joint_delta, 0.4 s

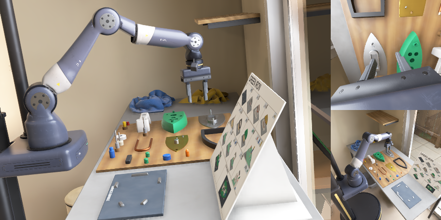R joints -16 53 52 0 76 92, 625 164 925, -2 0 -100, -97 -25 2, 54. Torso joints 467. Base. Camera 591 -1496 1269, -6 97 -22, 99 3 -12

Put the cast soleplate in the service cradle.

R461632344503515664500 B500500500
